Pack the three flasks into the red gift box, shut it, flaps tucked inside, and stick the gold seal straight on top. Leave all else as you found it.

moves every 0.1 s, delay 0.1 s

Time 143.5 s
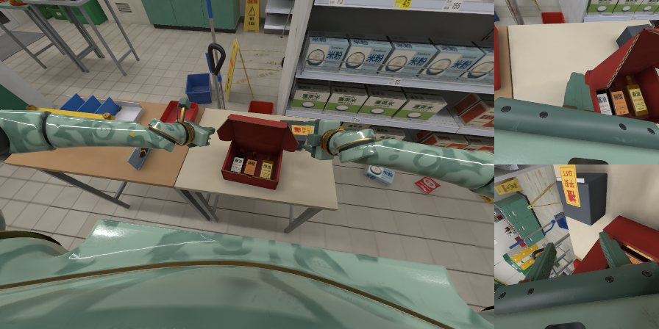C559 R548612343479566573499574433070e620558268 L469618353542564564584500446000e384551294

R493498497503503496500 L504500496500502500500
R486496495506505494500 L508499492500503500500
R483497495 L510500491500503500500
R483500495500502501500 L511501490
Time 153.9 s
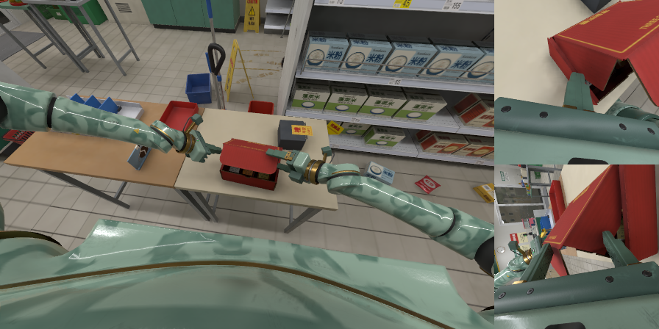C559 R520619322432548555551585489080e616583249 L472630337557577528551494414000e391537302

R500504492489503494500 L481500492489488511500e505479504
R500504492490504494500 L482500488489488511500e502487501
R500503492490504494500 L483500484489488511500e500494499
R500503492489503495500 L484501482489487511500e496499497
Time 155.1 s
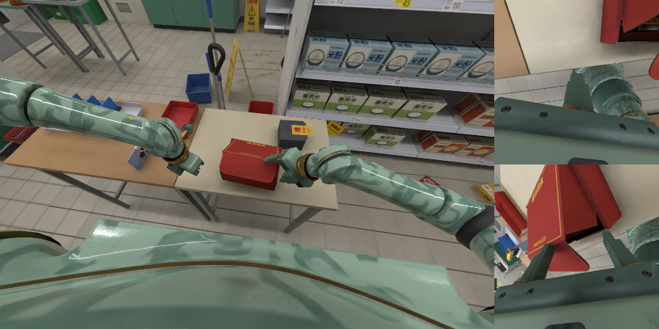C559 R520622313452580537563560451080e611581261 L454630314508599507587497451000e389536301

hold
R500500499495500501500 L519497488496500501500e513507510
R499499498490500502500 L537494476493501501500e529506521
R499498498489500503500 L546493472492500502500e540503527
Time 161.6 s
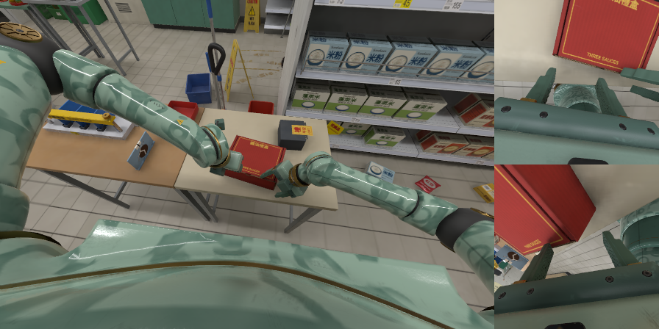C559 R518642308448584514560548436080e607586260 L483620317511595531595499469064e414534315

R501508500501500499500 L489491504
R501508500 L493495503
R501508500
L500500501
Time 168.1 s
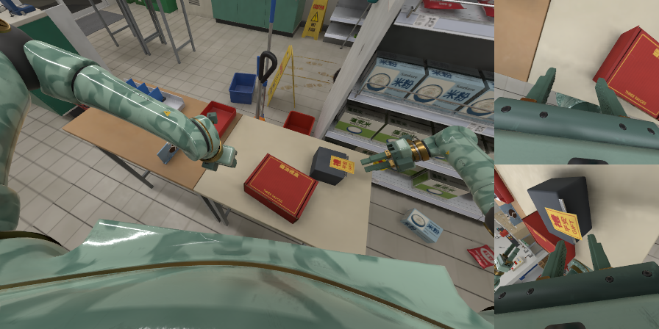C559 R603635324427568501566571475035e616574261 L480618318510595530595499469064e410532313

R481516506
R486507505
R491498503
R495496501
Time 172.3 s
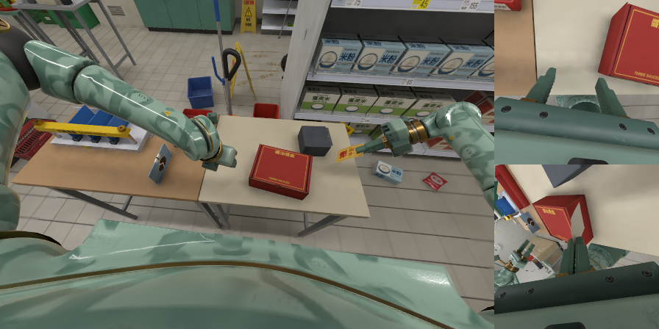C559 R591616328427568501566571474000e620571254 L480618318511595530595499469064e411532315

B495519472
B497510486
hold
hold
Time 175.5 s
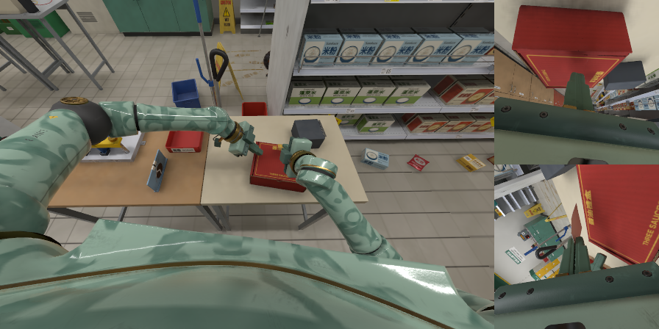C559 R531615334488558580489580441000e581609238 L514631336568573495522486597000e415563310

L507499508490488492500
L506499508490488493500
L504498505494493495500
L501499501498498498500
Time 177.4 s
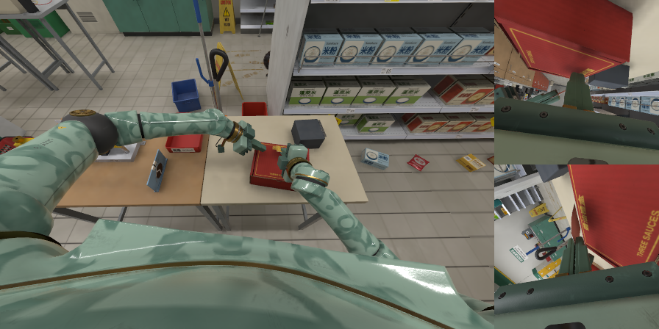C559 R530623333490554583490583445000e582609234 L517631339577564498503500600000e416567308

R498513487
R498514488
R498515490
R499516492
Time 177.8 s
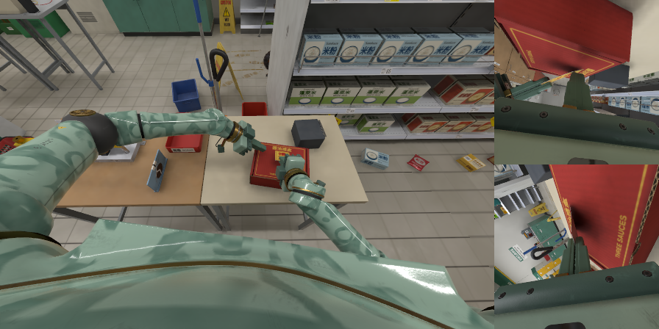C559 R529629329490554584491583445000e582610229 L517631339577564498503500600000e416567308

R499516493
R500509496
R500503498
hold
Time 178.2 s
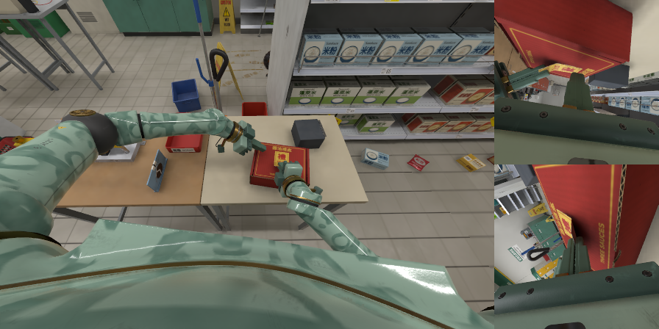C559 R529633327489554584491583445000e583610227 L517631339577564498503500600000e416567308

hold
R500499499500500500514
hold
hold
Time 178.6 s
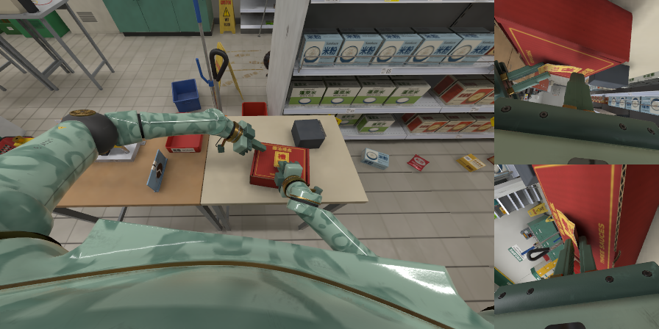C559 R529633327489554584491583445014e583610227 L517631339577564498503500600000e416567308

R500500499
R500499498499500500500
R498497491493500501500
R497494484487499501500 L501500499
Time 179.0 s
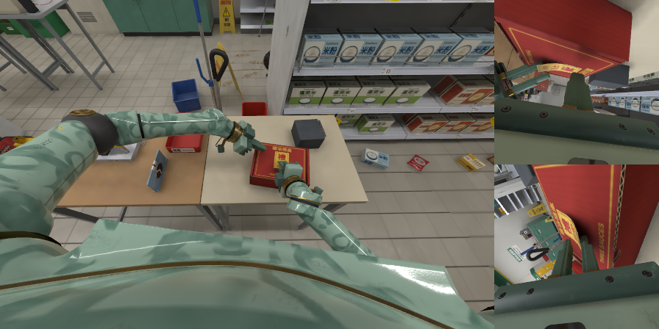C559 R529633325489557581490581442014e582610227 L517631339577564498503500600000e416567308

R498491489488496496500 L507503498
R500491501492492491500 L513506496500499500500
R502492514495491490500 L516508496
R504494524496493491500 L515508496
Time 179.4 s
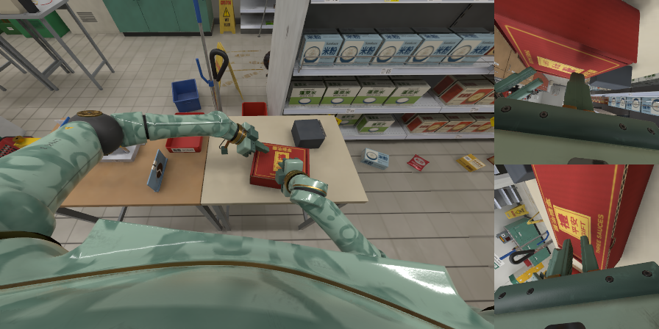C559 R529630325489569572504573431014e582610233 L522633338577564498502500600000e419569309

R506497533498496494500 L511509497
R507501539 L505510498
R507505538 L502510499
R506508531 L500510500
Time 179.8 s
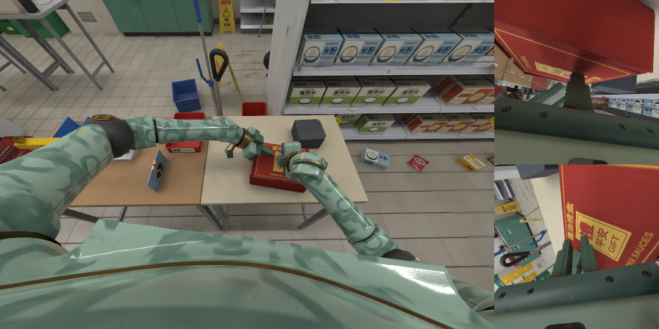C559 R531630340490571570510571430014e581607247 L525637337577564498502500600000e423572308

R504510518
R502512506
R501508501500500500500
hold
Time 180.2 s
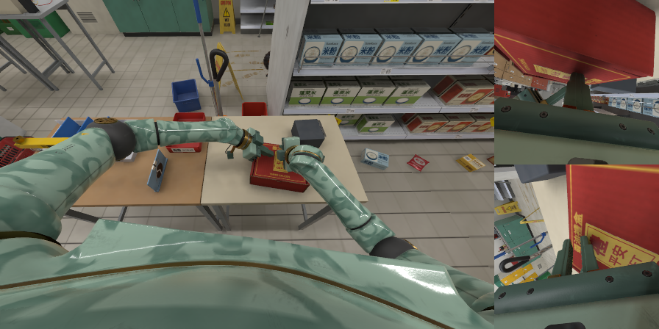C559 R532634345490570570510571430014e581606250 L525637337577563498502500600000e423572308

hold
hold
R500502499
R499502493
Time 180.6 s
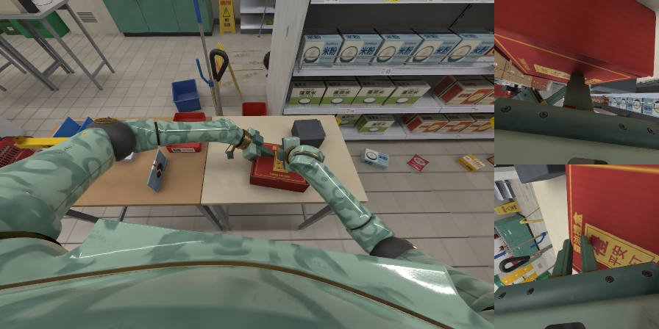C559 R532634345490570570510571430013e581606250 L525637337577563499502500600000e423572308

R497502485
R496503478 L499506499
R496503476
R496503476
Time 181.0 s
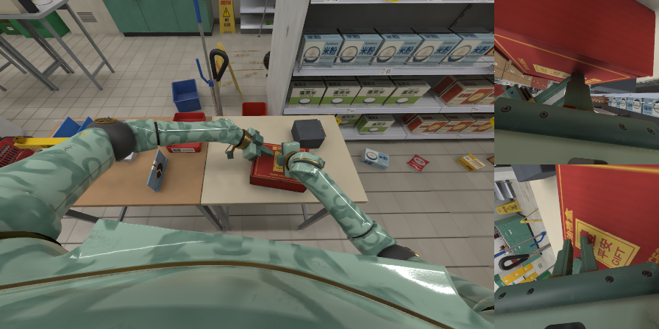C559 R531634338490570571510572431013e582608244 L525637337577563499502500600000e423572308

R495503476
R495503476
R495502476
R496497477
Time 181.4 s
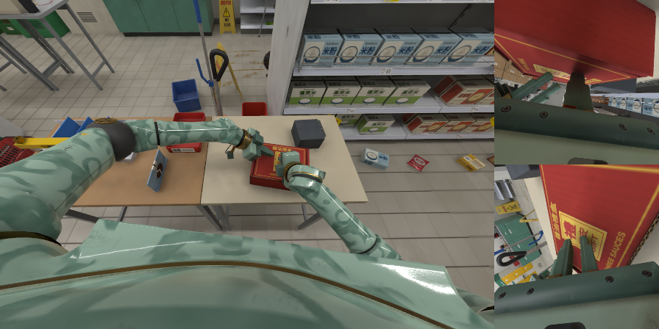C559 R530634329490570571510571431013e582609237 L525637337577563498502500600000e423572308

R496489480 L499503499
R498476488 L500485499e497482508
R499469496 L500467500e493470513
R499477499 L500470500
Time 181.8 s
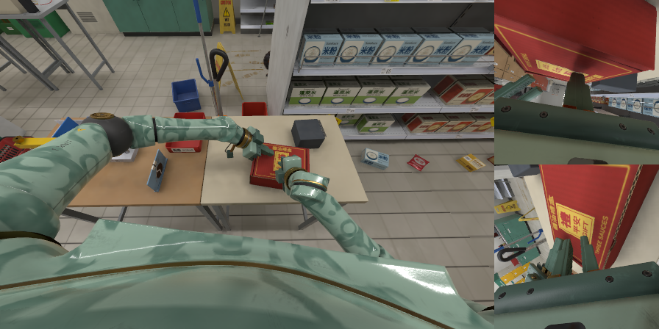C559 R529625323490570570510571430014e581610234 L525630337577564498502500600000e421566310

L500489499
hold
hold
hold
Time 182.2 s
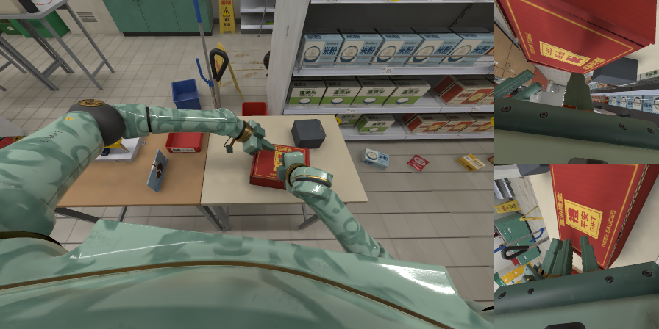C559 R528623323490571570510571430014e580610234 L525628337576564498502500600000e421564311

hold
R521492498500500500536 L506508499
R543485496 L513517498
R552482495 L515520498
R551482495 L512518498
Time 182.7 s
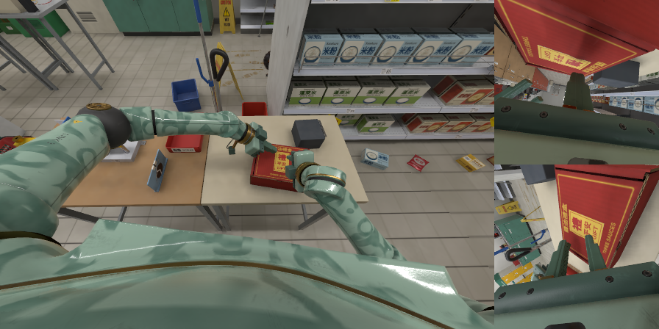C559 R540619322490571570510571430051e592606231 L529632336577564498503500600000e426568310

R551482494e543477485 L505514499
R547483495e539475485 L501510500
R529489497
R510496500 L499503499
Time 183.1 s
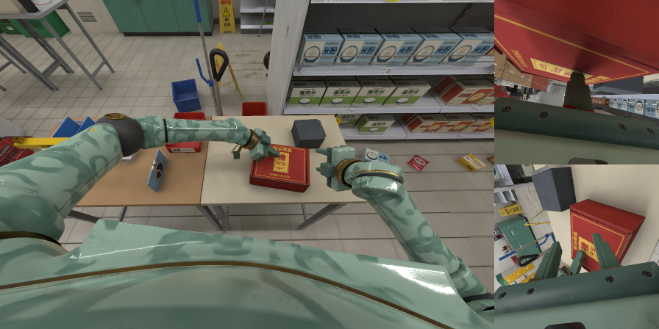C559 R561612320490571570511571430050e607597226 L531637336577564498502500600000e428571309

L494495501
L490486502
L490477502
L490478501
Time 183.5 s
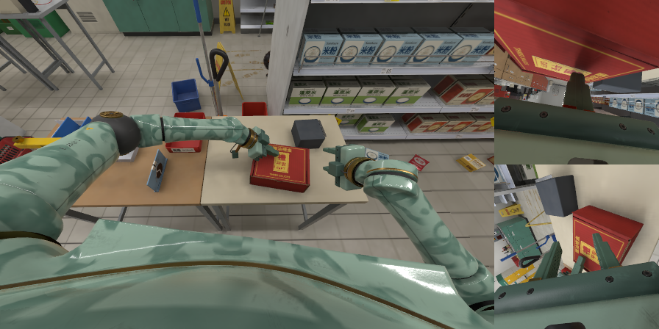C559 R561612320490571570510571430050e607597226 L529633337577564498502500600000e424567310

L494486500
hold
L499500500
hold
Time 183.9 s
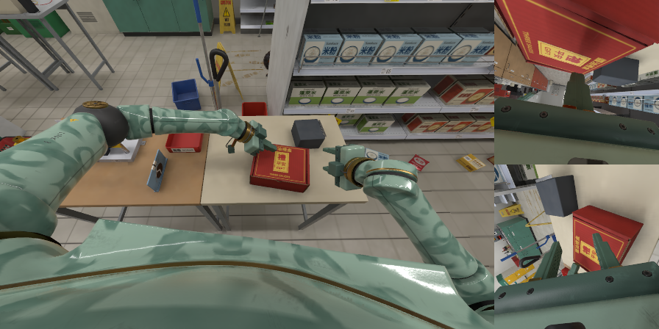C559 R561612320490571570510571430050e607597226 L527628337576564498502500600000e422565311

L497498500500500500540
L482488505500500500540
L466478511500500500540
L458473514500500499517
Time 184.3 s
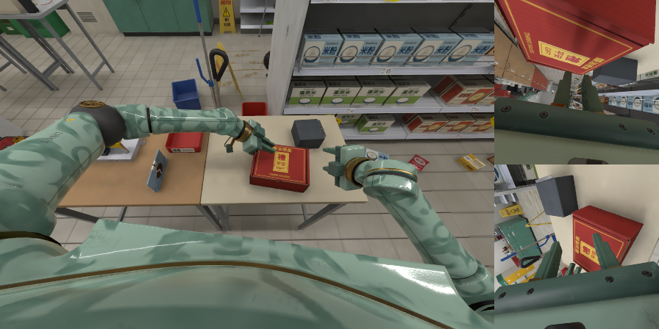C559 R561612320490571570510571430050e607597226 L521625339576565498502500600042e415562310

L460475512
L475484507
R501500499 L492494502
hold
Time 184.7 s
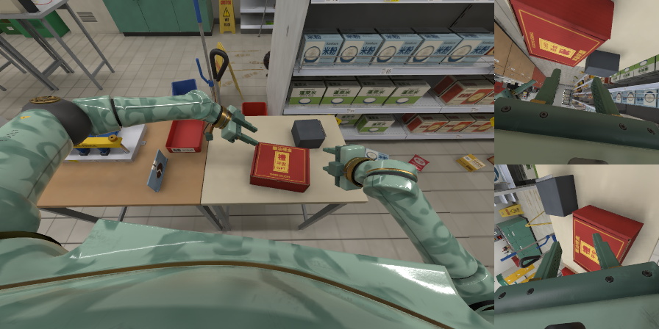C559 R561612320490571570510571430050e608597226 L508617343577564498502500600050e407559308

hold
hold
hold
hold
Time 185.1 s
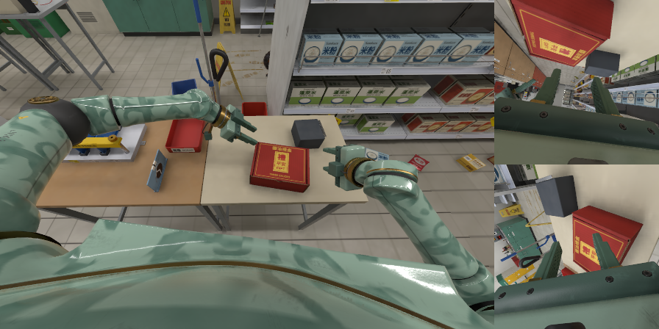C559 R561612319490571570510571430050e607597226 L508617343577564498502500600050e407559308

hold
hold
hold
hold
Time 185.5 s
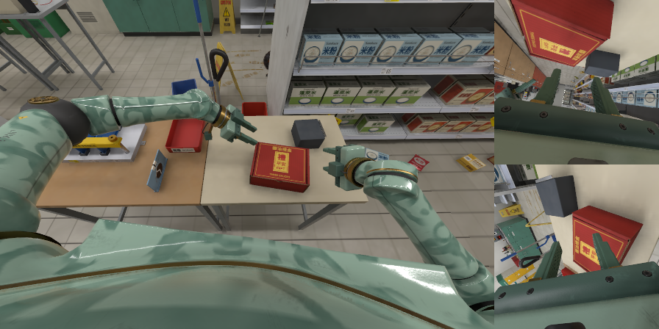C559 R561612319490571570510571430050e607597226 L508617343577564498502500600050e406559308

hold
hold
hold
hold
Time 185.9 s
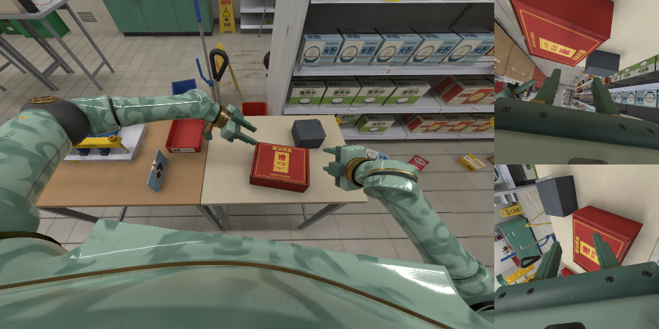C559 R561612319490571570510571430050e607597226 L508617343577564498502500600050e406559308

done
